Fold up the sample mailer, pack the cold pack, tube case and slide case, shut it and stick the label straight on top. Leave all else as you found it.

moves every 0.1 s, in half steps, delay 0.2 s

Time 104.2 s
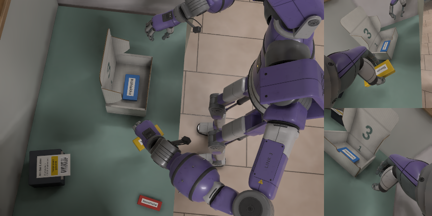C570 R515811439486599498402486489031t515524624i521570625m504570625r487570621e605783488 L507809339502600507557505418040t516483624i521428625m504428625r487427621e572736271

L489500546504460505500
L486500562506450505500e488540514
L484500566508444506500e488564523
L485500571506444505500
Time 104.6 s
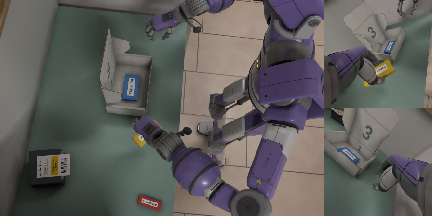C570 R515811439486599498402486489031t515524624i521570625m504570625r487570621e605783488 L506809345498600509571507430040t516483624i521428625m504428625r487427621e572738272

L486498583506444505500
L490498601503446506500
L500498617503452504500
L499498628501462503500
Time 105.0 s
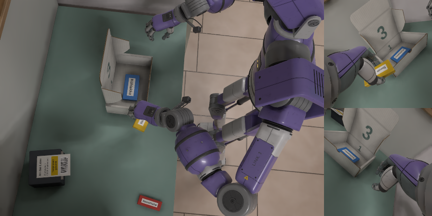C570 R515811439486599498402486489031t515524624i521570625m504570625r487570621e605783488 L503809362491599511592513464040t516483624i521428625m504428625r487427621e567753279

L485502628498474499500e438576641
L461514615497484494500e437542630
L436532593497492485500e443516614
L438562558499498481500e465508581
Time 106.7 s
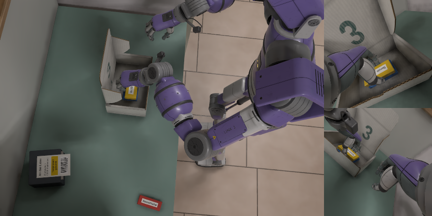C570 R515811439486599498402486489031t515524624i521570625m504570625r487570621e605783488 L490830398501600507599500490041t515484624i521427625m504427625r488427621e549779324

Lt500502500i500497500m500497500r500497500
L504468500t500507500i500491500m500491500r500491500
L512414499500500504500t500511500i500486500m500487500r500486500
L531392484497500514500t500515500i500483500m500483500r500483500e492480467
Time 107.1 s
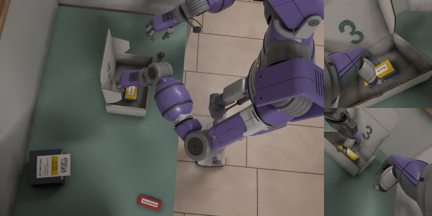C570 R515811439486599498402486489031t515524624i521570625m504570625r487570621e605783488 L490831398501600507599500490047t516486624i521425626m504424625r487424621e549779324

L560408459492500525500t500517500i500483500m500482500r500482500e513488446
L570444426490500524500t500516499i500484499m500482500r500484500e533490420
L557474394494502515500r500491500e549478393
L533492373497504505500i500495499r500494500e557456374
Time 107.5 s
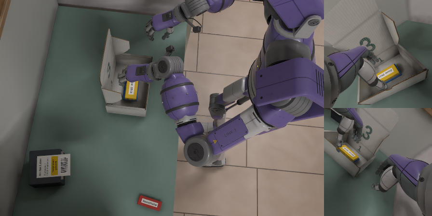C570 R515811440486599498402486489031t515524624i521570625m504570625r487570621e605783488 L496812394491599504599510490082t515502625i521405626m504406626r487405622e549776317

L510500363498506499500i500498499e560432371
L499500360499506497500e564414378
L500500362499508497500e565400392
L504502362498508495500
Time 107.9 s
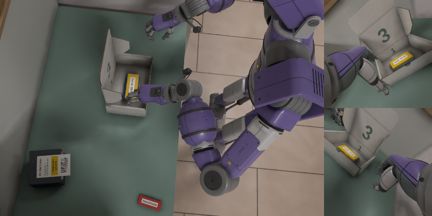C570 R515811439486599498402486489031t515524624i521570625m504570625r487570621e605783488 L504809369484599502598516487096t516512623i521395625m504394626r487394622e561768293

L507500366499508493500
L509502362497508492500
L510502363497508492500
L510502363497508492500
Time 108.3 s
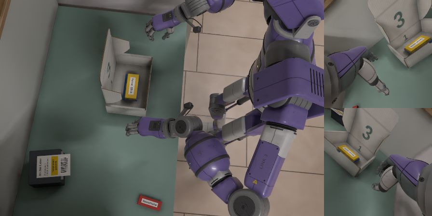C570 R515811439486599498402486489031t515524624i521570625m504570625r487570621e605783488 L505809340487599502597513481096t516512623i521398625m504394625r487393622e575746273

L509500365499508493500
L509502378499506493500
L506502397498506495500
L506502415498506495500
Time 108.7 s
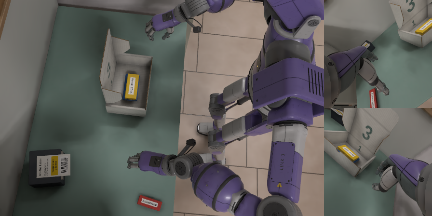C570 R515811439486599498402486489031t515524624i521570625m504570625r487570621e605783488 L508810311493600501597507475096t516512623i521398625m504394625r487393622e586725266

L506514424
L503556438499502497500
L503584456499502497500
L502562479
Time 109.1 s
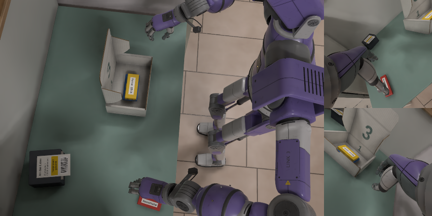C570 R515811440486599498402486489031t515524624i521570625m504570625r487570621e605783488 L509811292497600501596503471096t516512623i521398625m504394625r487393622e589717266

hold
L500500500
hold
hold
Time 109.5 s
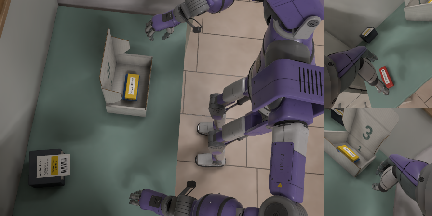C570 R515811439486599498402486489031t515524624i521570625m504570625r487570621e605783488 L510822286498600501596502471096t516512623i521398625m504394625r487393622e587725266

hold
hold
L500500500
L500504500
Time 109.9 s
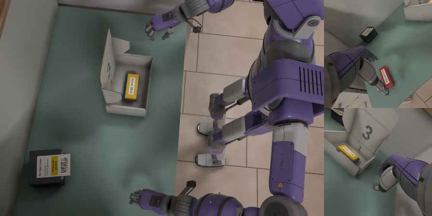C570 R515811439486599498402486489031t515524624i521570625m504570625r487570621e605783488 L510822286498600500596502471096t516512623i521398625m504394625r487393622e587725266

L501532498
L502562496500502500500
L503568499
L501556498
L501532498
